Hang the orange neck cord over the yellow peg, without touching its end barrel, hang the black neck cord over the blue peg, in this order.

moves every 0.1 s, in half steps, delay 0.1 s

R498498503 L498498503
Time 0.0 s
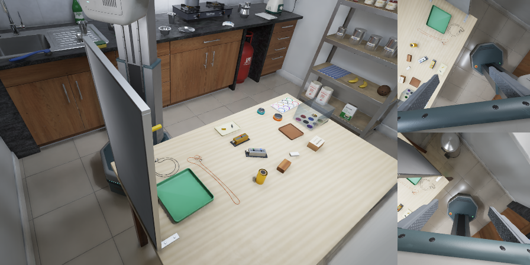C542 R385539426500600500405500531128e313485470 L481539466500600500405500531128e555482506

L501504498
L506514494500498500500
L517534482500494500500
L529556470500488500500
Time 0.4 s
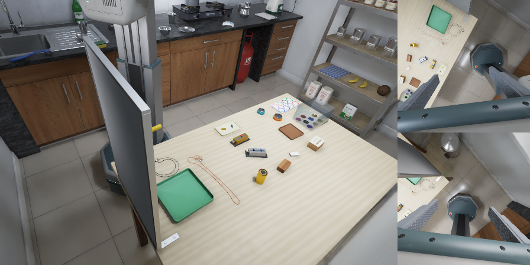C542 R384539426500600500405500531128e313485470 L483542464500600500404500529128e556484504

L542578455500484500500e533576462
L550596445498482499500e538596457
L554604438498482499500e538610457
L555610437498480499500e533610466
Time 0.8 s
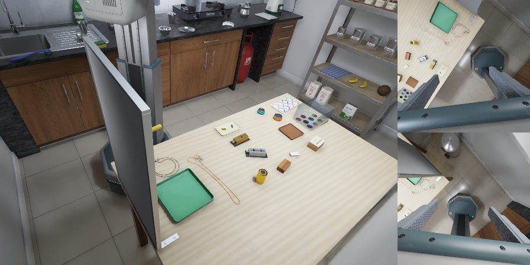C542 R385539426500600500405500531128e313485470 L490556455499600501402499520128e563500498

L556610435498480499500e523584483
L556610435498480496500e515552495
L557610436498480496500
L557610436498480496500
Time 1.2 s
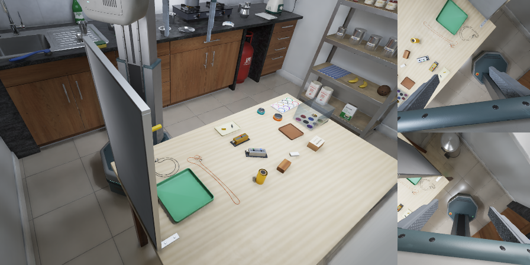C542 R385539426500600500405500531128e313485470 L499575443499600501400499509128e566511496

L558610434498480499500
L561612434498480499500
L561612434497480498500
L561612434497478498500
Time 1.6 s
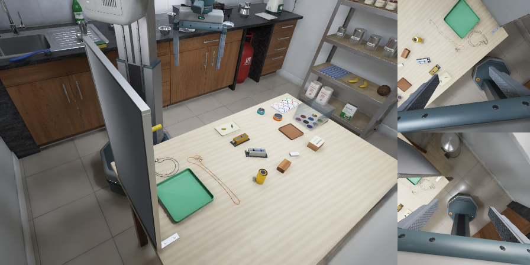C542 R385539426500600500405500531128e313485470 L510597430499600501400499496128e566515493

L559610433497478498500
L558610434497478498500
L558610434497480498500
L558610434497480498500
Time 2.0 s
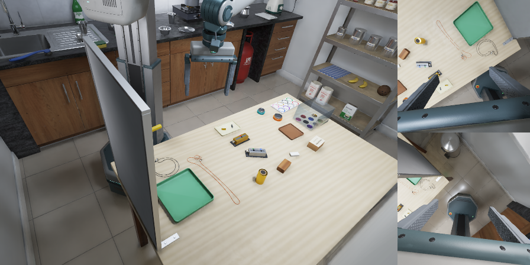C542 R385539426500600500405500531128e313485470 L519616418499600501401499483128e566523487

L559610433498480499500
L559610433498480499500
L561612434498480499500
L561610434497478498500
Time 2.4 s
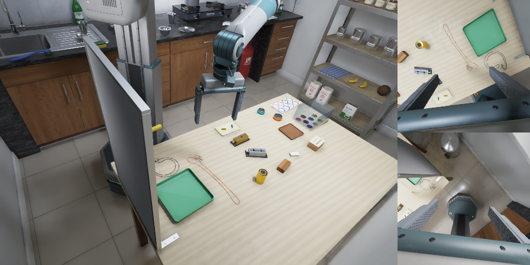C542 R385539426500600500405500531128e313485470 L529636406499600501404499472128e564537479

L559610433498478496500
L558610434498478496500
L558612434498480496500
L561610434497480498500
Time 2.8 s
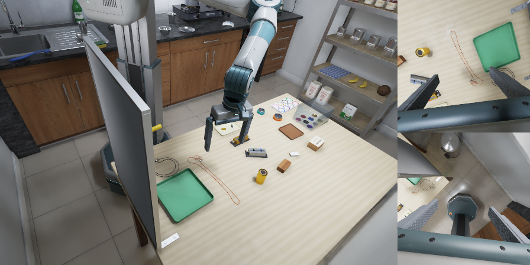C542 R385539426500600500405500531128e313485470 L539655394499600501408500460128e560554472

L559610433497480498500
L559608433497478498500
L554608438498480499500
L549604447499482497460
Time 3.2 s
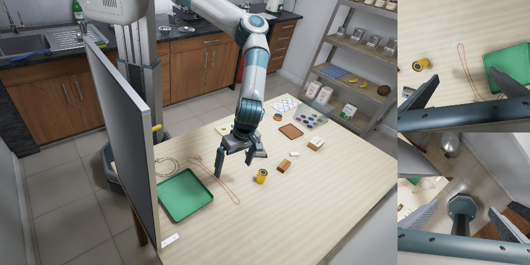C542 R385539426500600500405500531128e313485470 L547672384499600501413499451128e550572463

L537596459498486496460
L525582473498492496460
L514562487498496496467
L507542495
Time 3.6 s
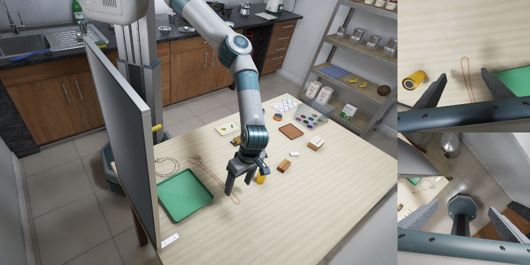C542 R384539426500600500405500531128e312485470 L552688378499600501416500446088e537584454

L504522500
hold
L501500503
hold
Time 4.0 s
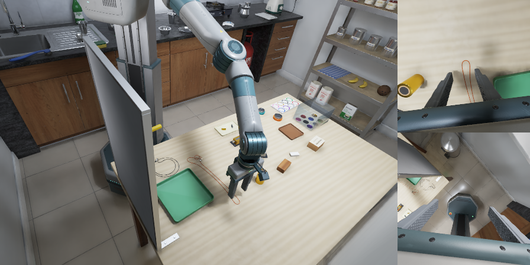C542 R385539426500600500405500531128e313485470 L553691378500600500416500446056e535586453

hold
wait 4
L497494505
L499492506
hold
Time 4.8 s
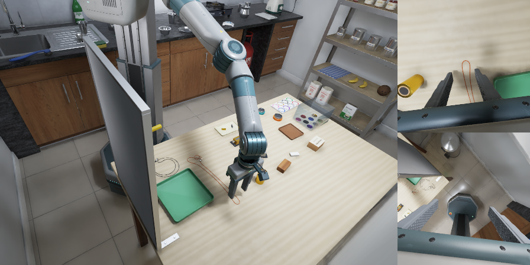C542 R385539426500600500405500531128e313485470 L553690378500600500416500446056e535586453

L499494506
hold
hold
hold
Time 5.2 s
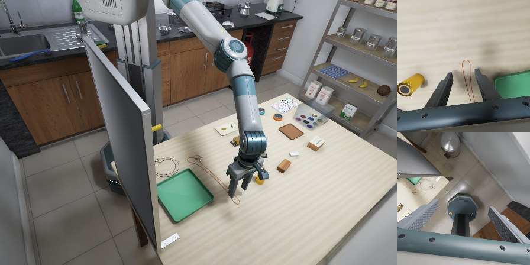C542 R385539426500600500405500531128e313485470 L553690378500600500416500445056e536585454

L499498502500500500460
L499500502500500500460
L499504502500498500460
L501508503500498500490
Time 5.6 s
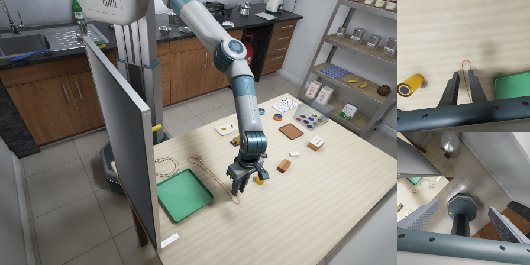C542 R385539426500600500405500531128e313485470 L553691378500600500416500445013e535586453

L502510501
L500510500
L502508501
L501508503498500499500
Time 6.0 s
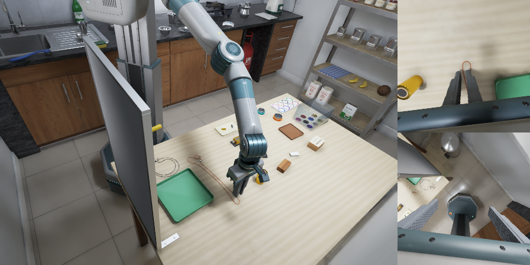C542 R385539426500600500405500531128e313485470 L553693377500600501417500445013e532587451

L501508503
L501508503
L502508501
L500508500
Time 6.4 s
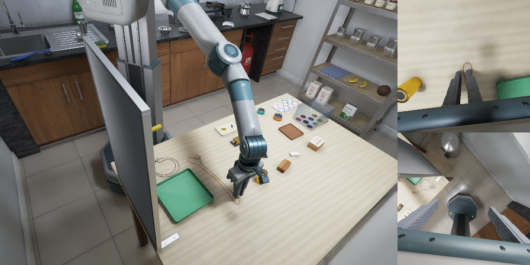C542 R385539426500600500405500531128e313485470 L554695377500600500417500445013e530588450

L501508503
L498510503
L498510503
L498508503
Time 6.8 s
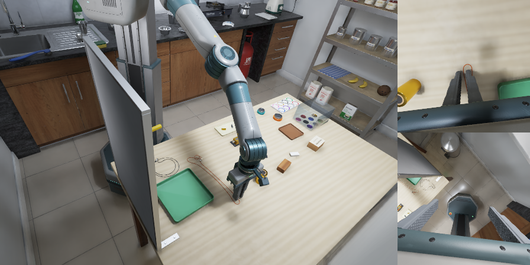C542 R385539426500600500405500531128e313485470 L554698377500600500417500445013e527590448

L498506503
L497504505
L497504505500500500500
L497494505
